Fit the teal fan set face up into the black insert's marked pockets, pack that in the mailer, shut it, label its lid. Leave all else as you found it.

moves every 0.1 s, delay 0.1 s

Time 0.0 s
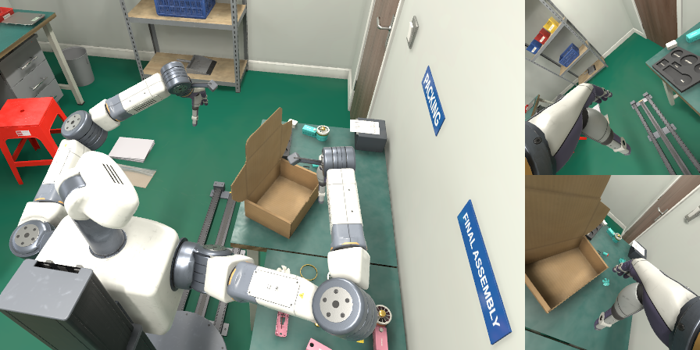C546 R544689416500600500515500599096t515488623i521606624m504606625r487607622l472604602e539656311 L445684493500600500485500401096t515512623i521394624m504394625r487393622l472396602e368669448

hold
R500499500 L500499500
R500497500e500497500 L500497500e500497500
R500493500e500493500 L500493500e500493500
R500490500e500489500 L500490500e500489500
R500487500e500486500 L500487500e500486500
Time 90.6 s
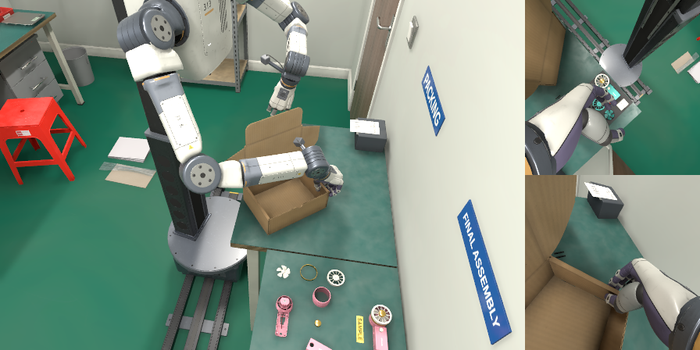C546 R551723442486599508589509546005t515536624i520555625m504556625r487557620l471553609e461660399 L512695525496569572536434565048t515485624i524422626m506423625r490460566l478461559e528643586

R501500486500516500500
R501500485499516500500
R500500485499516500500
R499500485500516500500
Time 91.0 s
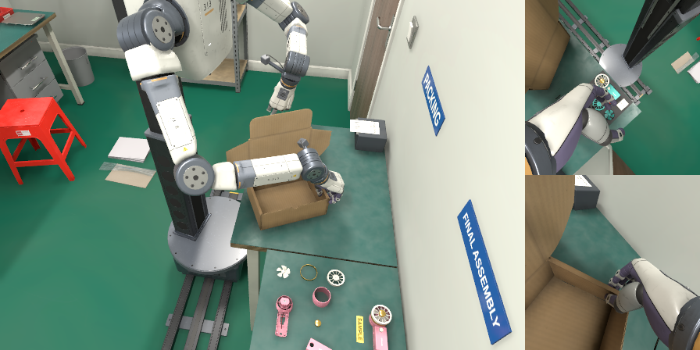C546 R552723436488599512597509524005t515536624i520555625m504556625r487557620l471553609e457662399 L512695525496569572536434565048t515485624i524422626m506423625r490460566l478461559e528643586

R498500485500516500500
R497500486500516500500
R497500486500517500500
R496500487499516500500
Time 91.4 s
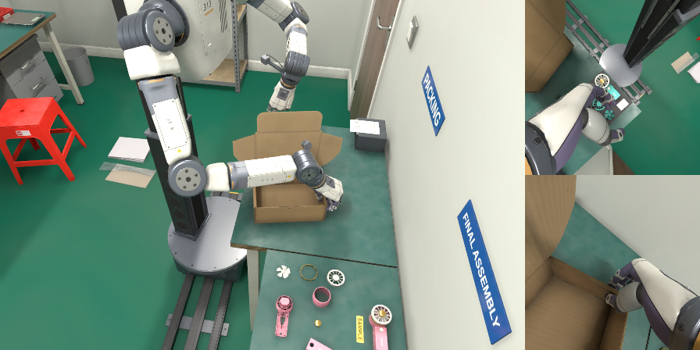C546 R551723430491599514600509501005t515536624i520555625m504556625r487557620l471553609e452664400 L512695525496569572536434565048t515485624i524422626m506423625r490460566l478461559e528643586

R495500488499516500500l503499500
R494500488500516500500
R493501487500516500500
R493500488500516500500
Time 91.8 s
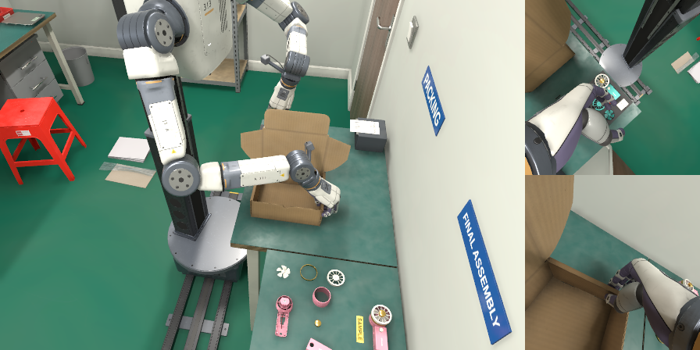C546 R549723424495599516597508478005t515536624i520555625m504556625r487557620l472553610e447666403 L512695525496569572536434565048t515485624i524422626m506422625r490460566l478461559e528643586

R492500489500516501500
R491500490500516501500
R490500490499516500500
R490500491499516500500
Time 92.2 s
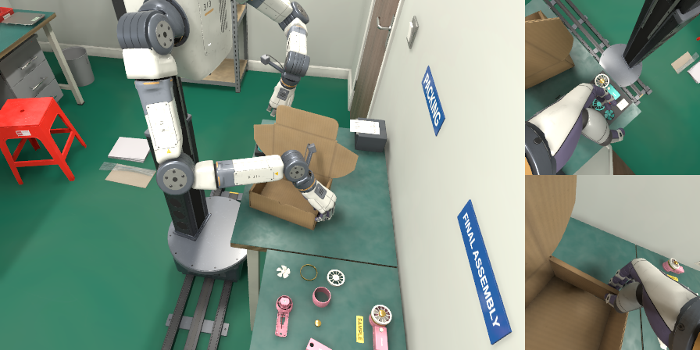C546 R546723419498599517589509456005t515536624i520555625m504556625r487557620l472553610e443669407 L512695525496569572536434565048t515485624i524422626m506422625r490460566l478461559e528643586

R490500491500517500500
R489500492500517500500
R488500493500516500500
R488500494500516501500
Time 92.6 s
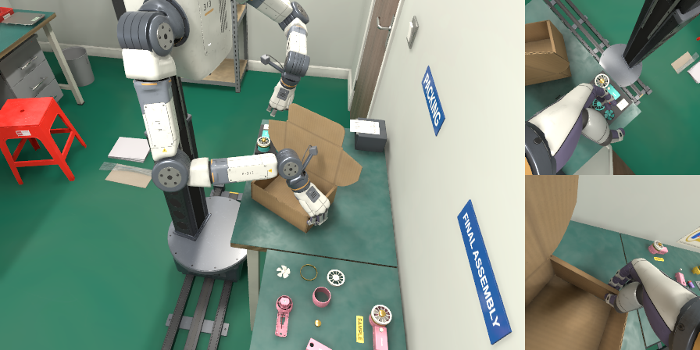C546 R542723415503599516576509436005t515536624i520555625m504556625r487557620l472553610e439671412 L512695525496569572536434565048t515485624i524422626m506422625r490460566l478461559e528643586

R488500494500516501500
R487500495500516500500e494503511
R487501496500516500500e494503511
R487501497500516500500
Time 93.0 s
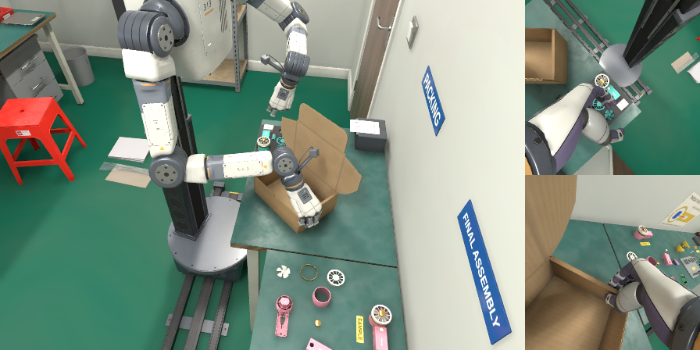C546 R537723413506599516560509420005t515536624i520555625m504556625r487557620l472553610e435673417 L512695525496569572536434565048t515485624i524422626m506423625r490460566l478461559e528643586

R487500498500516501500
R486500498499516501500
R486500500500516500500e496502507
R486500500500516500500e497500500
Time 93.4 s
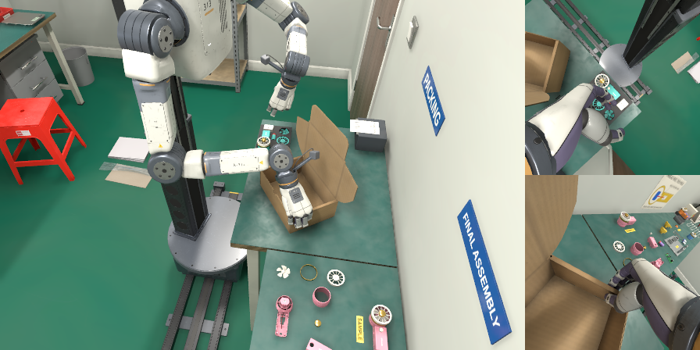C546 R531723412509599514539509409005t515536624i520555625m504556625r487557620l472553610e433675423 L512695525496569572536434565048t515485624i524422626m506423625r490460566l478461559e528643586

R486500500500516501500e498500502
R486500502500516501500e499501504
R487500504500516500500e499501502
R487500504500516500500e499501504
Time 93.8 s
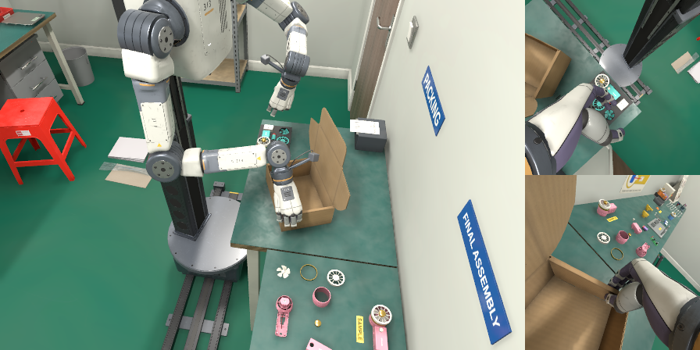C546 R526723412512599511517509402005t515536624i520555625m504556625r487557620l472553610e432675424 L512695525496569572536434565048t515485624i524422626m506422625r490460566l478461559e528643586

R487500504500516500500e500500504
R487500506500516500500e501500503
R487500506500516501500e501501507
R487500507500516501500e501503513
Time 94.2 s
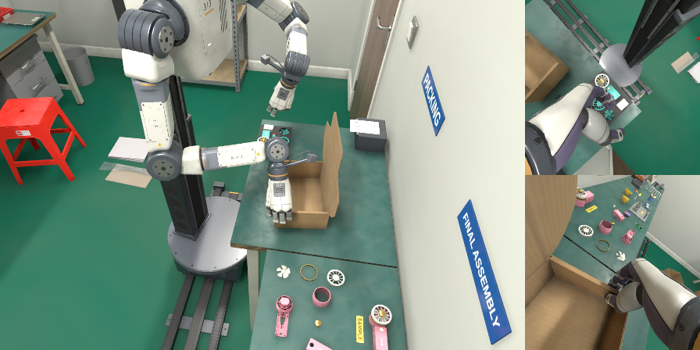C546 R520723414515599508494509401005t515536624i520555625m504556625r487557620l472553610e431675425 L512695525496569572536434565048t515485624i524422626m506423625r490460566l478461559e528643586

R488501508500516500500
R490500507500513500500
R492500504500510501500
R496500502
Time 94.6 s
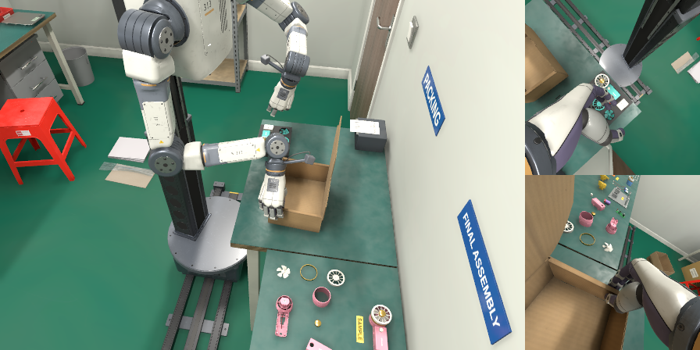C546 R515723416516599504473509404005t515536624i520555625m504556625r487557620l472553610e431676431 L512695525496569572536434565048t515485624i524422626m506423625r490460566l478461559e528643586

hold
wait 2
R500500500
Rt501512496i500494498m500497498l502499499
Rt499500500i500499500m500499500r500500501l500501500
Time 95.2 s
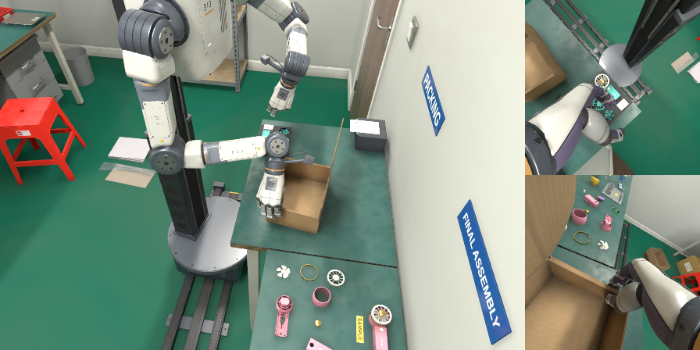C546 R514723417516599503469508405005t515535624i520555625m504556625r487557620l471553609e431676433 L512695525496569572536434565048t515485624i524422626m506423625r490460566l478461559e528643586

Rt500498500i500502500m500502500r500502500l500502500
Rt500496500i500504500m500504500r500505500l500503500
Rt500490500i500512500m500512500r500510500l502516500
Rt500490500i500512500
Rt500494500i501508500m500507500r500506501
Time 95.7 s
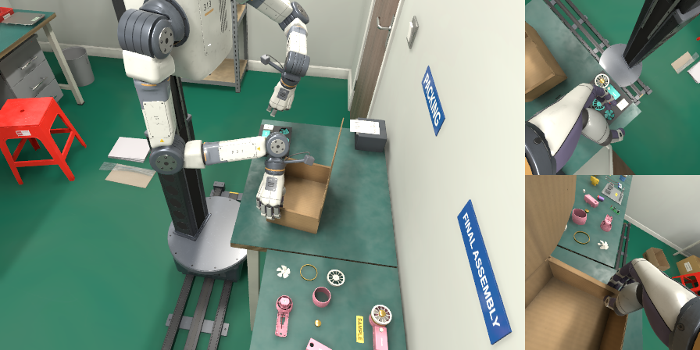C546 R514723417516599504468508405020t515528624i520563625m504564625r487565621l471563610e431676433 L512695525496569572536434565048t515485624i524422626m506423625r490460566l478461559e528643586

Rt500499500l501505499
hold
Rl500501500
hold
hold
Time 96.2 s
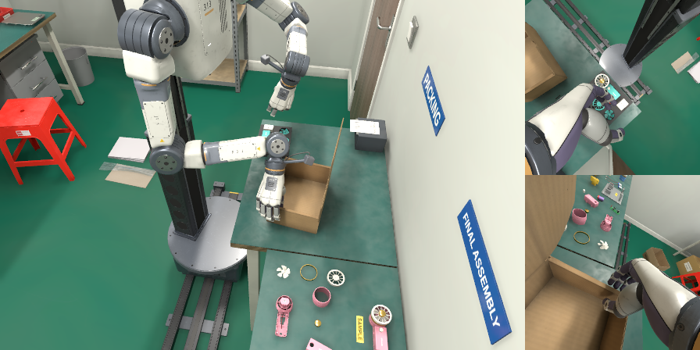C546 R514723417516599504468508405028t515525624i521568625m504568625r487568622l473571609e431676433 L512695525496569572536434565048t515485624i524422626m506423625r490460566l478461559e528643586

R500491500
R500480500
R500467500
R500458501501500499500e506499495
